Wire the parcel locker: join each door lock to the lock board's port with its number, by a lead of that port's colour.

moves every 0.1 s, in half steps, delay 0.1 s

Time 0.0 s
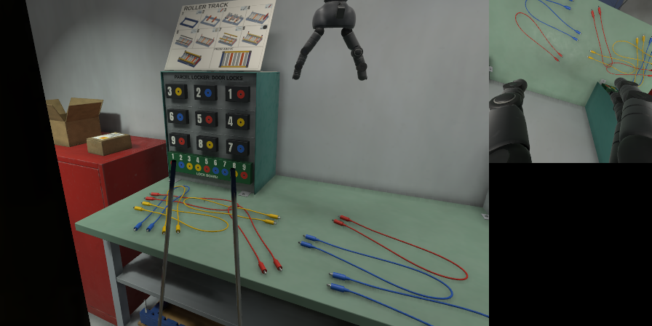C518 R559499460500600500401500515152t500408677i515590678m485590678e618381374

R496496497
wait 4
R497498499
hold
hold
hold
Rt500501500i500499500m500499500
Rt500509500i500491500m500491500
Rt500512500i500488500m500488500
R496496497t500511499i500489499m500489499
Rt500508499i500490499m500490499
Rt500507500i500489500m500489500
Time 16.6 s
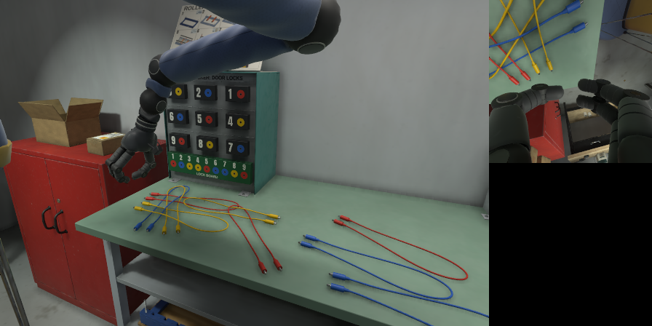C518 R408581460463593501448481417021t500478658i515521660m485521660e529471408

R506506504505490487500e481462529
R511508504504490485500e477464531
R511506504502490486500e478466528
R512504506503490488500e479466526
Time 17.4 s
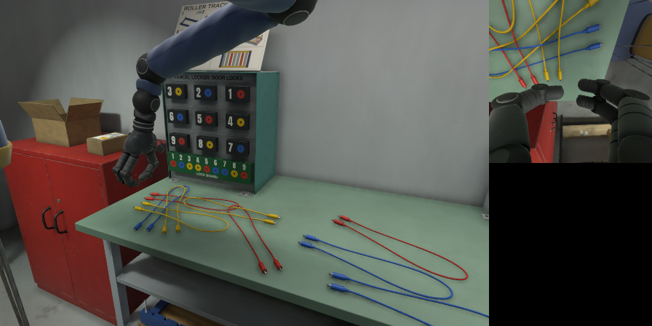C518 R414584463479598502458493409021t500478658i515521660m485521660e521456419

R511502504502494490500e482476518
R512498506502496490500e486480513
R511498504503496492500e487486510
R510500502501494493500e491482509
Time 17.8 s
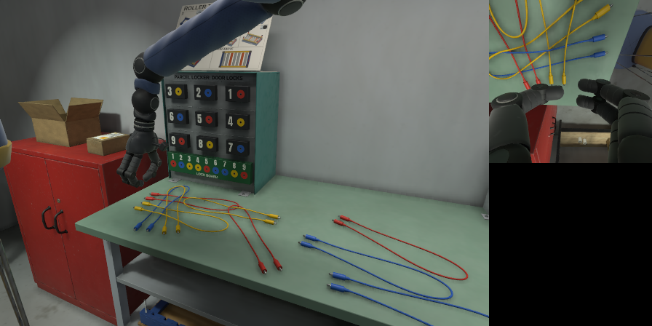C518 R417585464485599503462497408021t500478658i515521660m485521660e517452422

R507500501501496493500e493484508
R506498504502498495500
R505498502502498495500
R503498501e494492505
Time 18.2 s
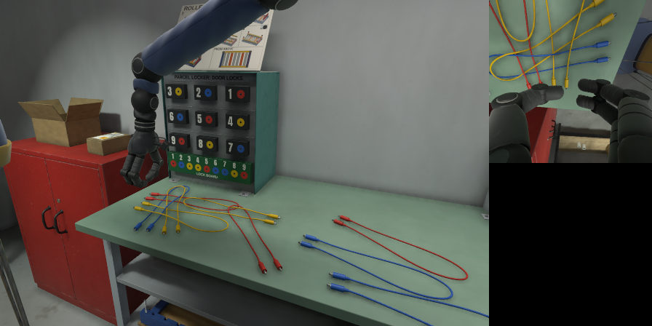C518 R419585465489599504464499407021t500478658i515521660m485521660e516449423

R500498500501498497500
R500498500499498498500
hold
hold
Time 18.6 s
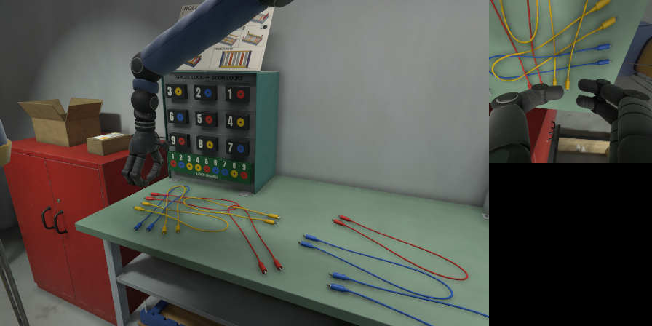C518 R420585465490599503465500406021t500478658i515521660m485521660e515448424

R497500499
R499508498
R503522496
R505544497
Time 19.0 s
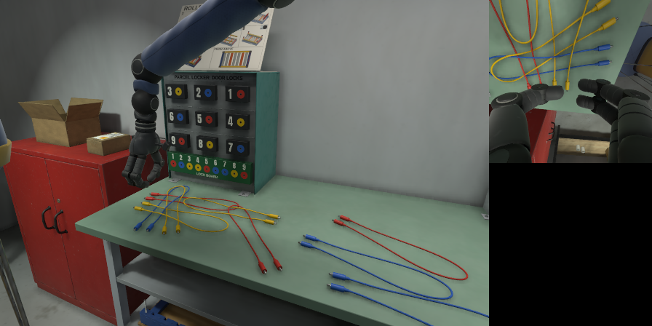C518 R420588465490599503465500406021t500478658i515521660m485521660e515450424

R506562499
R503570501e493548503
R498568501
R495550503
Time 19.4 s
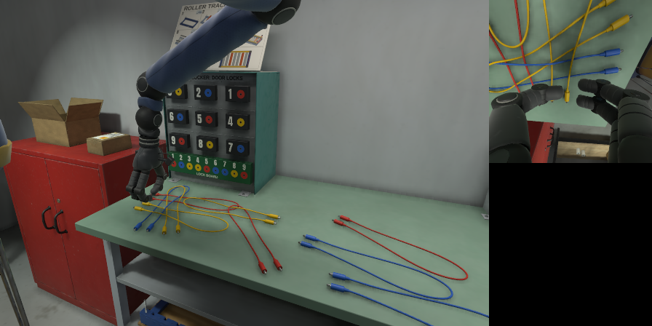C518 R421602465490599503465499406021t500478658i515521660m485521660e513459425

R494530501502500499500
R494510501
R495502498
hold
